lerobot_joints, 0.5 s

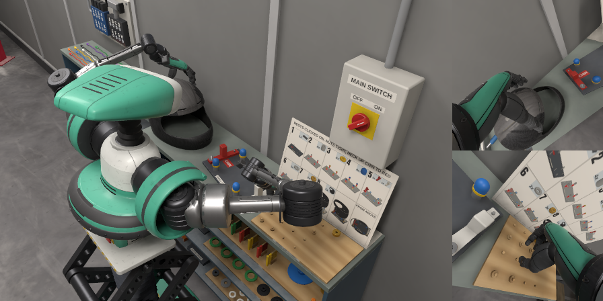R joints 107 47 -122 121 41 -76 90, 477 -183 74, -1 -23 -97, 99 -10 1, 17, tips 15 24 124, 16 67 125, 6 44 72, -10 40 64, -21 39 58. L joints 93 91 -65 115 89 -73 15, 464 379 311, -1 1 -100, -99 16 1, 96, tips 15 12 123, 21 -106 124, 4 -106 125, -13 -107 122, -28 -104 102. Torso joints 233. Base. Camera -300 -809 1095, 50 60 -62, 76 -65 0
{"right_j1.pos": 106.7, "right_j2.pos": 47.2, "right_j3.pos": -122.0, "right_j4.pos": 121.5, "right_j5.pos": 40.6, "right_j6.pos": -75.6, "right_j7.pos": 90.3, "right_grip.pos": 17, "right_thumb_x.pos": 15.3, "right_thumb_y.pos": 23.8, "right_thumb_z.pos": 124.0, "right_index_x.pos": 15.5, "right_index_y.pos": 67.4, "right_index_z.pos": 124.9, "right_middle_x.pos": 6.2, "right_middle_y.pos": 43.7, "right_middle_z.pos": 72.4, "right_ring_x.pos": -9.7, "right_ring_y.pos": 40.4, "right_ring_z.pos": 64.1, "right_little_x.pos": -21.4, "right_little_y.pos": 39.0, "right_little_z.pos": 58.3, "left_j1.pos": 92.7, "left_j2.pos": 91.2, "left_j3.pos": -64.8, "left_j4.pos": 114.7, "left_j5.pos": 88.9, "left_j6.pos": -72.8, "left_j7.pos": 15.4, "left_grip.pos": 100, "left_thumb_x.pos": 15.1, "left_thumb_y.pos": 12.0, "left_thumb_z.pos": 123.1, "left_index_x.pos": 21.1, "left_index_y.pos": -105.7, "left_index_z.pos": 124.2, "left_middle_x.pos": 4.0, "left_middle_y.pos": -106.2, "left_middle_z.pos": 125.3, "left_ring_x.pos": -12.5, "left_ring_y.pos": -106.9, "left_ring_z.pos": 121.6, "left_little_x.pos": -28.1, "left_little_y.pos": -104.4, "left_little_z.pos": 102.2, "t1.pos": 232.8, "forward.pos": 0.0, "left.pos": 0.0, "turn_left.pos": 0.0}

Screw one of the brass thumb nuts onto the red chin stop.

{"right_j1.pos": 109.6, "right_j2.pos": 56.8, "right_j3.pos": -125.6, "right_j4.pos": 118.3, "right_j5.pos": 35.8, "right_j6.pos": -56.8, "right_j7.pos": 63.3, "right_grip.pos": 22, "right_thumb_x.pos": 15.3, "right_thumb_y.pos": 21.8, "right_thumb_z.pos": 124.0, "right_index_x.pos": 15.5, "right_index_y.pos": 72.1, "right_index_z.pos": 125.1, "right_middle_x.pos": 6.4, "right_middle_y.pos": 43.7, "right_middle_z.pos": 74.4, "right_ring_x.pos": -9.7, "right_ring_y.pos": 39.6, "right_ring_z.pos": 65.6, "right_little_x.pos": -21.2, "right_little_y.pos": 39.1, "right_little_z.pos": 60.2, "left_j1.pos": 92.9, "left_j2.pos": 91.1, "left_j3.pos": -64.5, "left_j4.pos": 114.6, "left_j5.pos": 89.0, "left_j6.pos": -73.2, "left_j7.pos": 15.4, "left_grip.pos": 100, "left_thumb_x.pos": 15.1, "left_thumb_y.pos": 12.0, "left_thumb_z.pos": 123.1, "left_index_x.pos": 21.1, "left_index_y.pos": -105.7, "left_index_z.pos": 124.2, "left_middle_x.pos": 4.0, "left_middle_y.pos": -106.2, "left_middle_z.pos": 125.3, "left_ring_x.pos": -12.5, "left_ring_y.pos": -106.9, "left_ring_z.pos": 121.6, "left_little_x.pos": -28.1, "left_little_y.pos": -104.4, "left_little_z.pos": 102.2, "t1.pos": 230.9, "forward.pos": 0.0, "left.pos": 0.0, "turn_left.pos": 0.0}
